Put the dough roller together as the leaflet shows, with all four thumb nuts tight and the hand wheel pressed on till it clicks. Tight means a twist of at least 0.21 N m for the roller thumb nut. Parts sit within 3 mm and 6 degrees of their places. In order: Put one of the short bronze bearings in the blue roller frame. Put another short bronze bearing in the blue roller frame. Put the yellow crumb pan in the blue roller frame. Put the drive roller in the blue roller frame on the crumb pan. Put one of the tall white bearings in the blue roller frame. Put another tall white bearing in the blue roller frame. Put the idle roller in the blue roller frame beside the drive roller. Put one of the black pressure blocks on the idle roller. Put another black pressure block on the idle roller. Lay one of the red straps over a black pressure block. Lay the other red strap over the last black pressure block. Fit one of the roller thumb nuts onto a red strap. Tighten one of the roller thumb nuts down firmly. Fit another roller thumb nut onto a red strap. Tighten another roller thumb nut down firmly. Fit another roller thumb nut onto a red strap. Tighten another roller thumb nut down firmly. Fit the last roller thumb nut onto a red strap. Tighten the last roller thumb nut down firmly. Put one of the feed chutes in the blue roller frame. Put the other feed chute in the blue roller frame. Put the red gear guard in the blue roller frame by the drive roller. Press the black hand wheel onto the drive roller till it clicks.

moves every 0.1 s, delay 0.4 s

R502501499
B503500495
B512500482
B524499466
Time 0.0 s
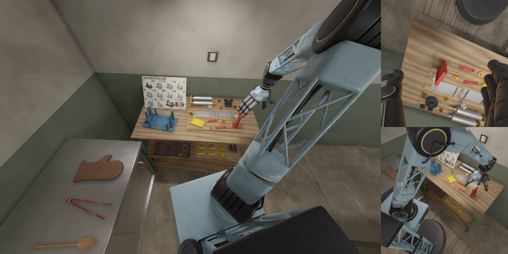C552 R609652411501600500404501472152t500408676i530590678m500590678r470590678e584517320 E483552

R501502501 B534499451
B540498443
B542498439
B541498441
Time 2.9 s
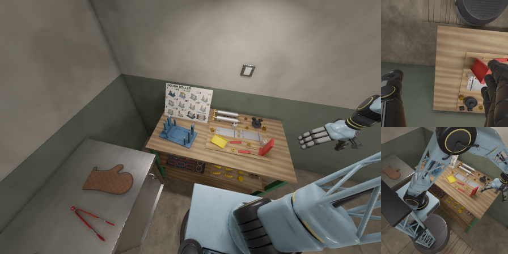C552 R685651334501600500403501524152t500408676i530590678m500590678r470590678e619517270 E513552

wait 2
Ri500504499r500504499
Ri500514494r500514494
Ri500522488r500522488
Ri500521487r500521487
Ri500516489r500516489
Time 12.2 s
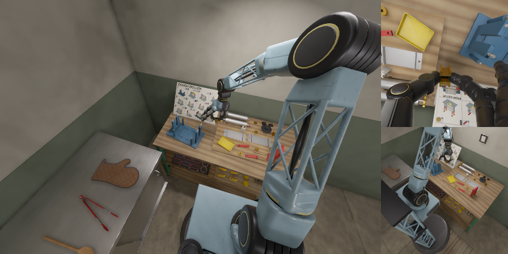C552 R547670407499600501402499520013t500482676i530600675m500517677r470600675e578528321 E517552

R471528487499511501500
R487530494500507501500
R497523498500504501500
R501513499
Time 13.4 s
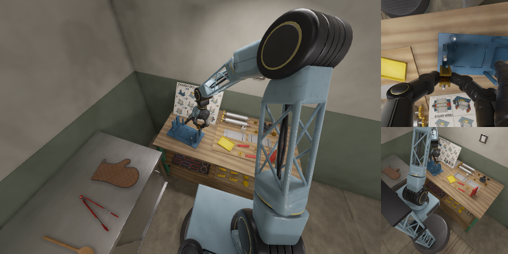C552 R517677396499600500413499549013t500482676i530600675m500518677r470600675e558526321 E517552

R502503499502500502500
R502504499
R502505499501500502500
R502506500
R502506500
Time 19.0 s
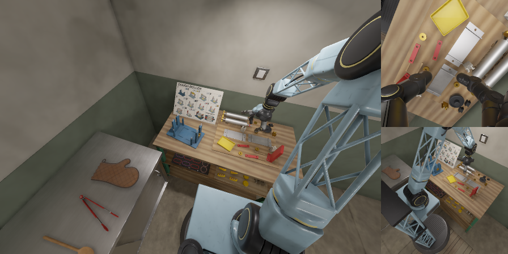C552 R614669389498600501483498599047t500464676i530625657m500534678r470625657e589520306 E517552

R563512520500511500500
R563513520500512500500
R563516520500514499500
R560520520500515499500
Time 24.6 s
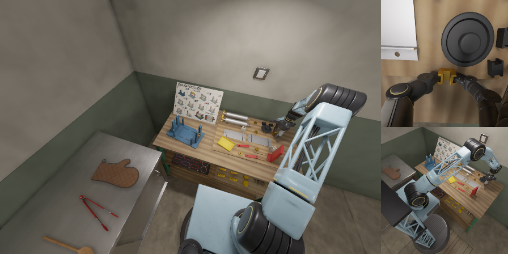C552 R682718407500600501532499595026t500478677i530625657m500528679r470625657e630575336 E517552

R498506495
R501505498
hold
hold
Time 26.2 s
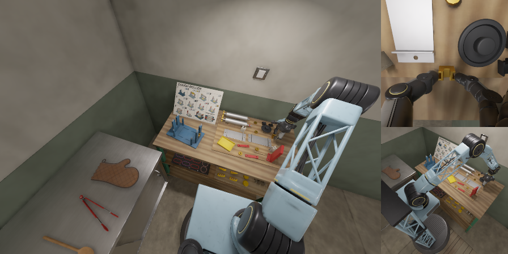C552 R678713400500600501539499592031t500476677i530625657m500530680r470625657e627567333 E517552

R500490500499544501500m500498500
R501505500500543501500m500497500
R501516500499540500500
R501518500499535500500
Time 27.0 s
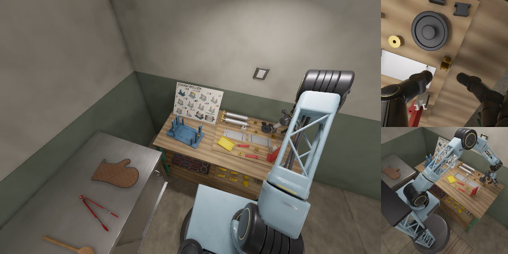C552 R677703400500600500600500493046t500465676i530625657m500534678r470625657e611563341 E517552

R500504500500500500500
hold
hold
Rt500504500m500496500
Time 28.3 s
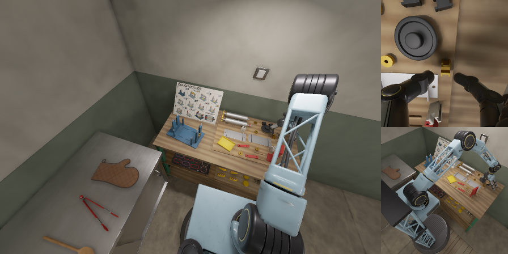C552 R677709400500600500595500468037t500468676i530623657m500528678r470623657e610568345 E517552

R502511500501499498500
R502514500
R502515500
R502515500
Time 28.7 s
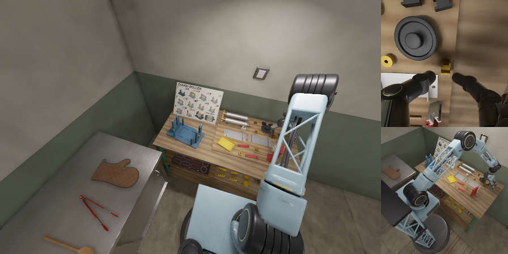C552 R677709400500600500595500468030t500471675i530623659m500525677r470623659e610568345 E517552

R501511500
R501507500
R501504500
hold
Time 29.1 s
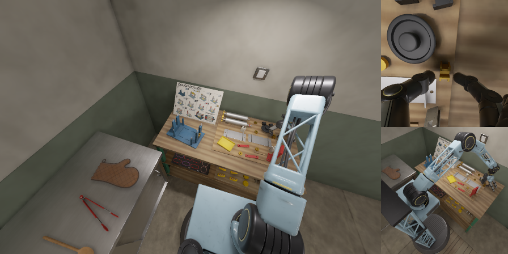C552 R678714400502600501595499469034t500470676i530624657m500527678r470624657e611571346 E517552

hold
hold
Rt500504500m500496500
Rt500506500m500495500
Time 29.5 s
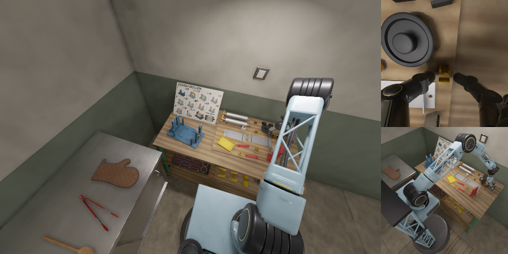C552 R678717400502600501595499469035t500470676i530624657m500527678r470624657e611573346 E517552

Rm500495500
Rt500506500m500495500
Rt500506500m500495500
Rt500506500m500495500
Rt500506500m500495500
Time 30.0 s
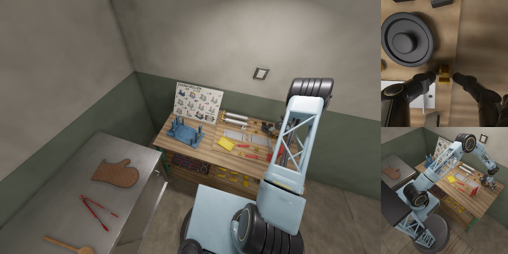C552 R678718400502600501595499469029t500472676i530624657m500525678r470624657e611573346 E517552

Rt500502499m500498499
Rt500504498i500497503m500493497r500497503
Rt500507497i500493506m500488495r500493506
Rt500509497i500493506m500486495r500493506
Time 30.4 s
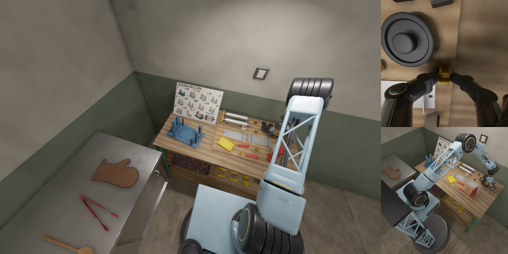C552 R678717400502600501595499469018t500478676i530624657m500519678r470624657e611573346 E517552

Rt500509497i500492506r500492506
R501497500i500492506m500487495r500492506
R501490500i500492506r500492506
R493480501t500509497i500492505r500492505
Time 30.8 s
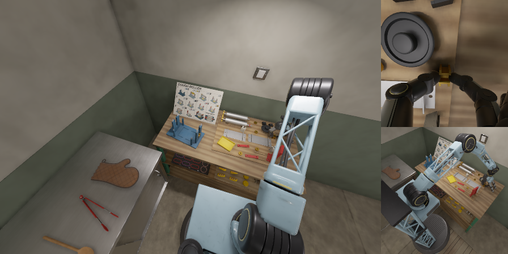C552 R678718400502600501595499469015t500480676i530620661m500518678r470620661e611573346 E517552

R479472502t500506498i500492505m500492497r500492505
R462469504500501500500t500504498i500492505m500493498r500492505e455465499
R447472505500502500500t500505498i500492505m500491497r500492505e447465499
R439478506500502501500t500506497i500493504m500490496r500493504e444467498
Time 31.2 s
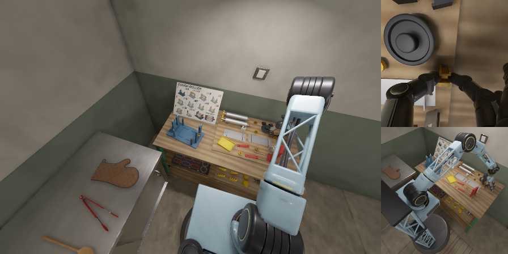C552 R678715400502600501595499469013t500481676i530611668m500517677r470611668e611572346 E517552

R435483506499502501500t500508497i500496502m500488495r500496502e444472497
R435485506499502501500i500498501m500487495r500498501e444475496
R434487506t500509497i500498501m500486495r500498501
R434488505499502500500
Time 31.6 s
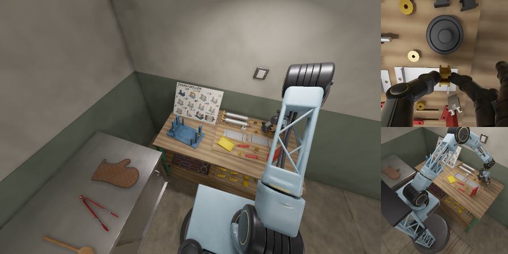C552 R659702402502600502594499467013t500481676i530601674m500517678r470601674e598559344 E517552

R434488505
R434487506500501501500i500499500r500499500
R434488506500501501500
R435488506499502501500
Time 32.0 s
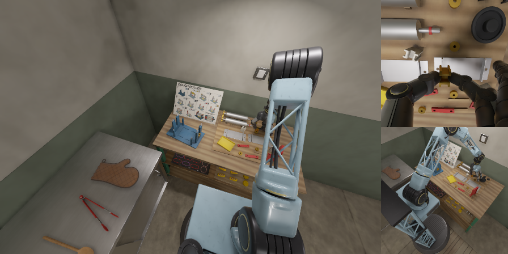C552 R631695405501600502594499465012t500481675i530598675m500517677r470598675e579548342 E517552

R434488506i500498501r500498501
R434488506500501501500
R435488506500502500500
R435487506
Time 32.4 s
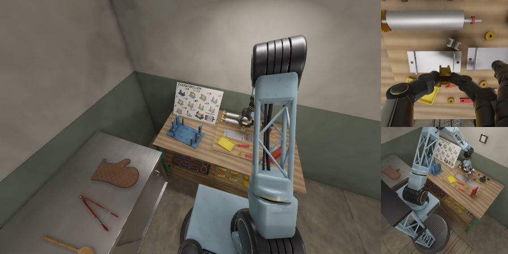C552 R602690408501600502593499462012t500481676i530596676m500517678r470596676e560541338 E517552

R434488505499501501500
R434488505500501501500
R435487506500502501500
R434487506
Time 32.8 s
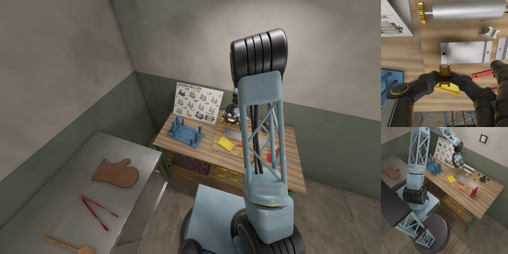C552 R573684411502600501591499459012t500481676i530595677m500517678r470595677e544537332 E517552

R434488506500501500500
R435488506500501500500
R435488505500502501500
R434488506
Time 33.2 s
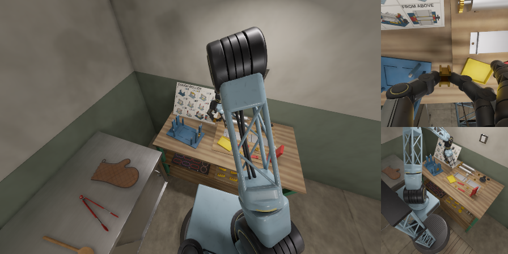C552 R545678414501600501590500457012t500481676i530595677m500517678r470595677e529535326 E517552

R434488506500501501500
R434489506500502501500e460520495
R434491506500502501500e460523497
R437498505500502500500e464526501
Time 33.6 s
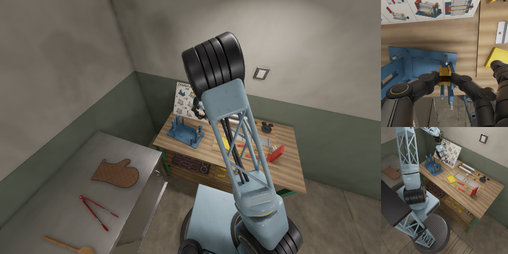C552 R516673416501600501589500455012t500481676i530595677m500517678r470595677e516536320 E517552

R442507505e467530505
R457515504500501501500e472531507
R478519502
R495517500
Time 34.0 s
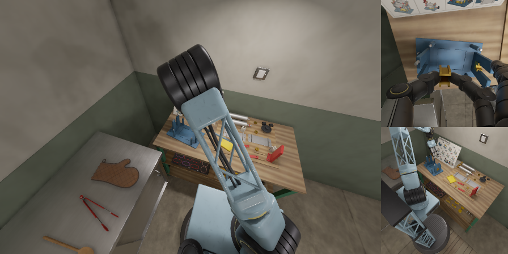C552 R490669419501600501588500453012t500481676i530595677m500517678r470595677e503541317 E517552

R501510500
R502505500
hold
hold
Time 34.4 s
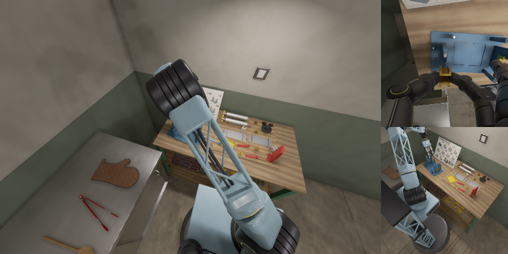C552 R471675421501600500587499452012t500481676i530595677m500517678r470595677e494549318 E517552

hold
hold
hold
hold
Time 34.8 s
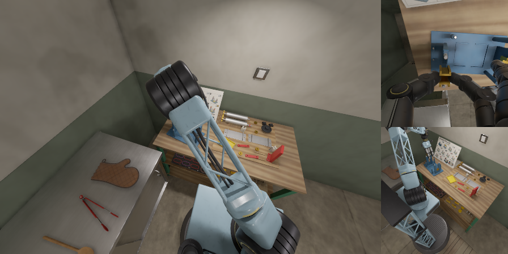C552 R471677421500600501587500452012t500481676i530595677m500517678r470595677e493550319 E517552

R502499499
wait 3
R501500500500500499500
R501500501500501498500
R501501501499501497500
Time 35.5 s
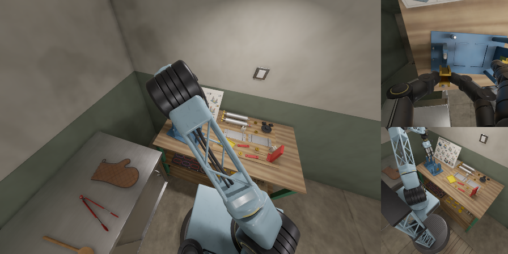C552 R471676421500600501588500452012t500481676i530595677m500517678r470595677e494550319 E517552

R501504501498500496500
R501506501498500496500
R500506501
R500505500
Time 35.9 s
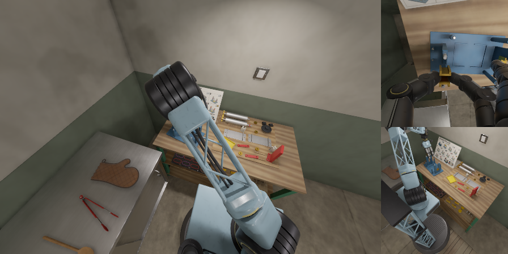C552 R471676421502600500587498451012t500481676i530595677m500517678r470595677e493550319 E517552

R502506499
R502507499
R501506499
R501504499
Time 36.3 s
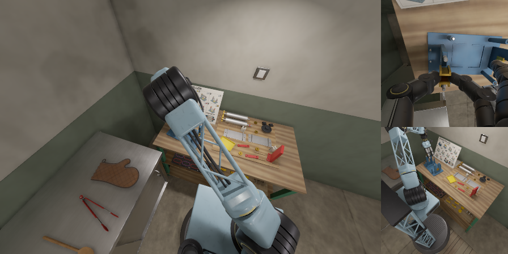C552 R471678422507600498587493451012t500481676i530595677m500517678r470595677e490554321 E517552

hold
hold
hold
R501505500
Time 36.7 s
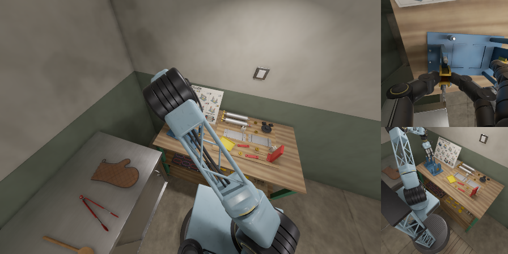C552 R471681421507600498587493451012t500481676i530595677m500517678r470595677e490555321 E517552

R502512500
R502521500
R501527500
R501532499
R501533499
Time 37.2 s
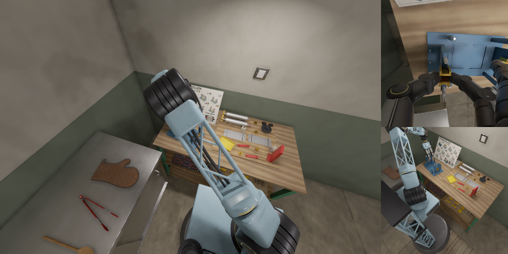C552 R471683422507600498587493451012t500481676i530595677m500517678r470595677e489556322 E517552

R502530499
R502524500
R501516500
R501509500
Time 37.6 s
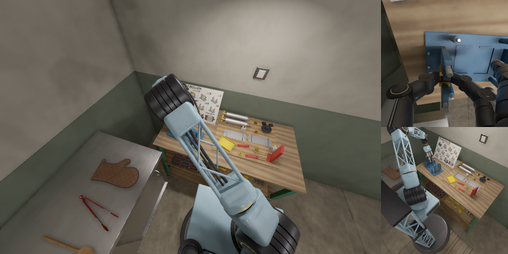C552 R471695422507600498587493451012t500481676i530595677m500517678r470595677e488561325 E517552

R501505499
R501504499500500501500
hold
hold
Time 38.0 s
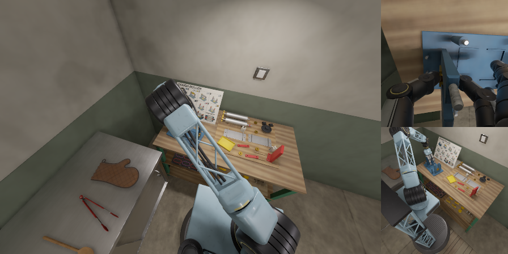C552 R471704422507600498587493451012t500481676i530595677m500517678r470595677e487567328 E517552

Rt500506498m500489496
R501500499t500502499m500496499
Rt500499500m500501500
R501498500
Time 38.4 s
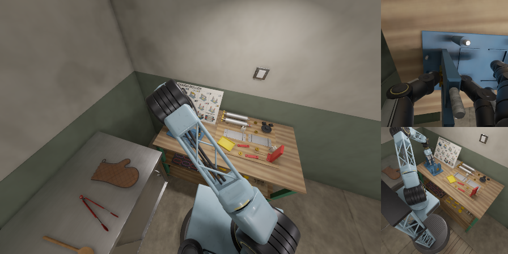C552 R471705422506600498587494451013t500481676i530595677m500517678r470595677e487568328 E517552

R502493500t500499500m500501500
R502485499500499500500t500499500m500501500
R502471499501495501500t500497500m500502500
R504457498501490501500t500493500i500510495m500506500r500510495
R511446496500484501500t500490500i500517491m500509500r500517491
R520442493500480500500t500489500i500521487m500511500r500521487
R534448489500478500500t500488500i500518487m500512500r500518487
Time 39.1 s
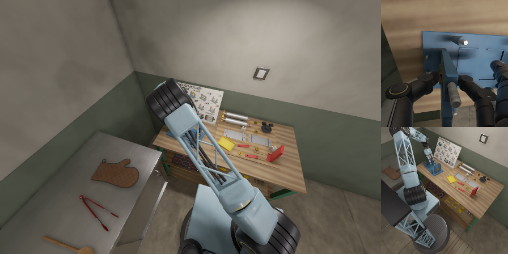C552 R471702422506600498587494451016t500479676i530595677m500519678r470595677e487566327 E517552

R546459484499477501500t500488500i500512491m500512500r500512491
R557476481499477501500t500488500i500508493m500512500r500508493
R562490479499479501500t500488500i500504496m500512500r500504496
R563502477499481500500t500488500i500502498m500512500r500502498
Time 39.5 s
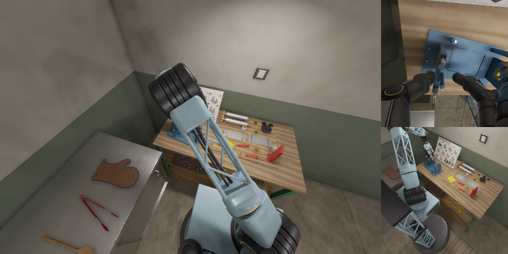C552 R475680420505600501596496472033t500471676i530610668m500527678r470610668e495550321 E517552

R563508478499483500500t500487500i500503497m500512500r500503497e522488499
R564511478499484500500t500487500i500503497m500511500r500503497
R564511478499484500500t500487500i500505496m500511500r500505496
R564511478500484501500t500489500i500503497m500510500r500503497
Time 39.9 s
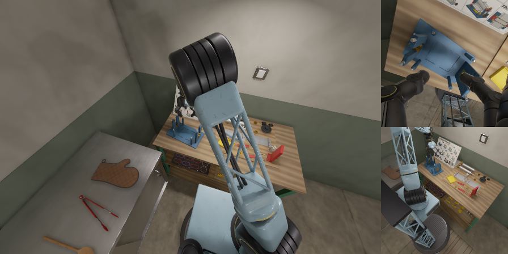C552 R494669413503600502600497502058t500459676i530622659m500540678r470622659e512533314 E517552

R563512478500484501500
R563512478499483500500i500505496r500505496
R562513478499483500500i500505496r500505496
R559515479499482500500
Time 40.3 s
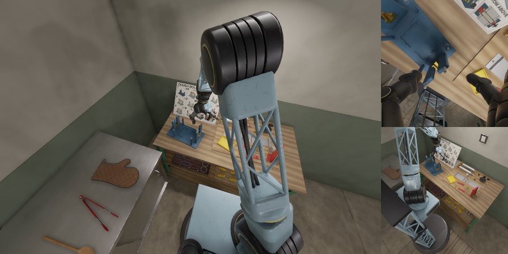C552 R524672402502600502595497530090t500442676i530620661m500556678r470620661e527526313 E517552

R555518480499480501500i500503497r500503497
R549524483499482501500
R544532486500486500500
R529537490500491500500
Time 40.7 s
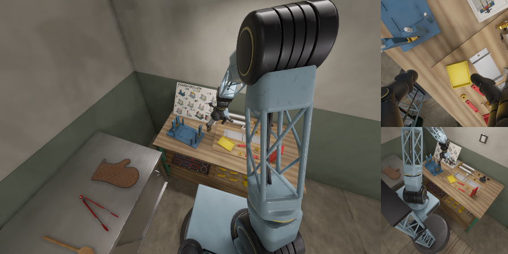C552 R550677393501600502584498554103t500436676i530622660m500562678r470622660e544522313 E517552

R513537495500495500500
R503537498
R500536499
R501532500
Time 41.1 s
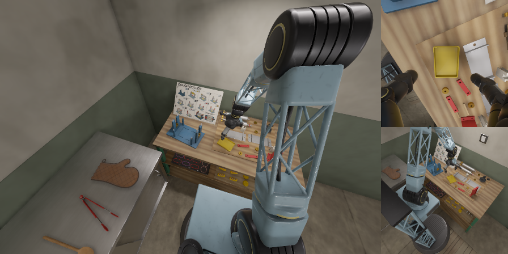C552 R569685386500600502569499572103t500436676i530624657m500562678r470624657e559524318 E517552

R502526500
R501518500
R501510499
hold
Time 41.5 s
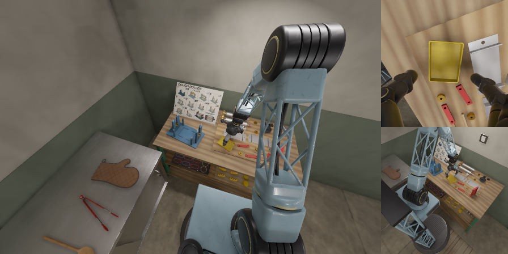C552 R574701384499600501564499577103t500435676i530625657m500562678r470625657e564532329 E517552

hold
R501501500
hold
hold
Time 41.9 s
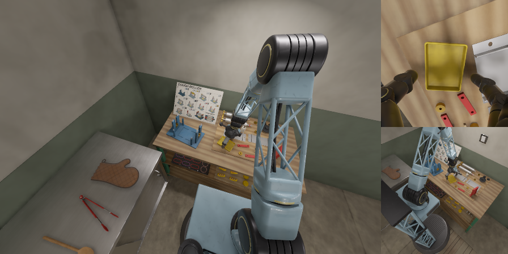C552 R574711384500600501564499577103t500435676i530625657m500562678r470625657e565537334 E517552

hold
hold
R501502499
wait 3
R500504500499500500500
R500509500
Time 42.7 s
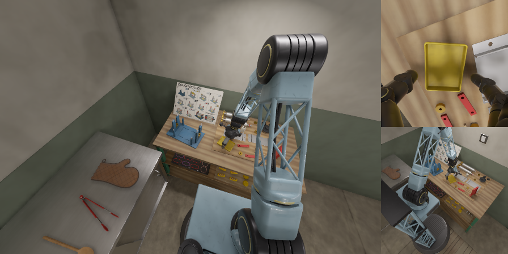C552 R574711384500600502564499577103t500435676i530625657m500562678r470625657e565537334 E517552

R501513500499501500500
R502514500
R501514500
R501513499
R501509500
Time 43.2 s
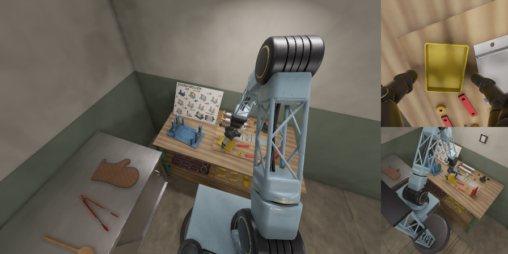C552 R574713384500600501564500577103t500435676i530625657m500562678r470625657e565539335 E517552

R501505500
hold
hold
hold
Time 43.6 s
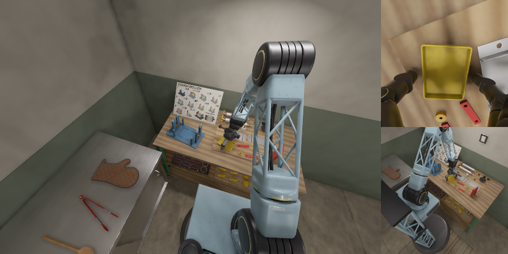C552 R574718384500600500565500576103t500435676i530625657m500562678r470625657e565543339 E517552

R501501499t500510501m500493501
hold
Rt500510500m500493500
Rt500510500m500493500
Rt500510500m500493500
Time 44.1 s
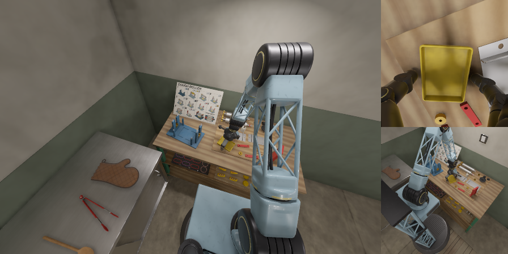C552 R574719384500600500565500576103t500436676i530625657m500562678r470625657e566544340 E517552

Rt500510500
Rt500510500
Rt500510500m500492500
hold
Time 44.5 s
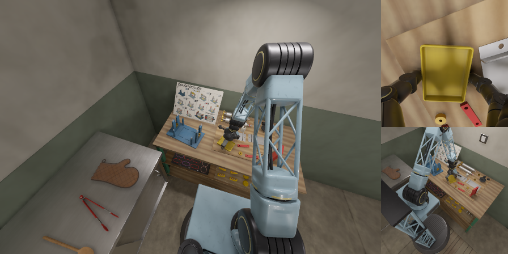C552 R574719384500600500565500576086t500446677i530625657m500556679r470625657e566544340 E517552

Rt500508499m500490500
hold
hold
R501493500
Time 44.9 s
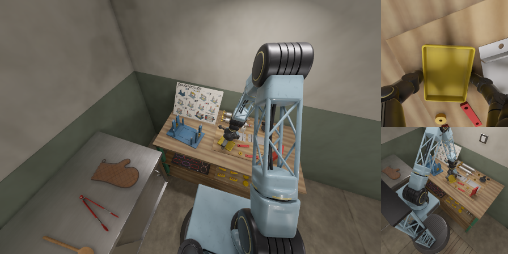C552 R574719384500600500565500576085t500449677i530625657m500558679r470625657e566544340 E517552

R501483500
R500468500500499500500
R498456500500498500500
R491445502500497500500
R483440505500497500500
R472442509500497500500
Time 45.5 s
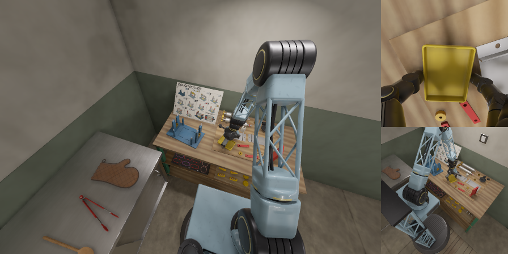C552 R574716384500600500565500576085t500450677i530625657m500558679r470625657e565541337 E517552

R462448512499496500500
R453458514499496500500
R445467516499497500500
R440476518500497500500
